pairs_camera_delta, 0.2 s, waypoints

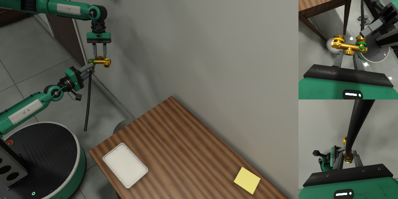R -279 -149 1101, 68 -57 45, 0 62 79, 30. L -245 -210 1147, -1 94 34, -100 0 -4, 33. Camera 891, 0 -62 -78

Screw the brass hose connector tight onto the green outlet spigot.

R: position x=+3 y=+1 z=-1 rotation rx=-0.1 ry=-16.3 rz=+12.9 grip=-14 | L: position x=+0 y=+2 z=-1 rotation rx=+0.3 ry=+0.2 rz=-0.2 grip=-15
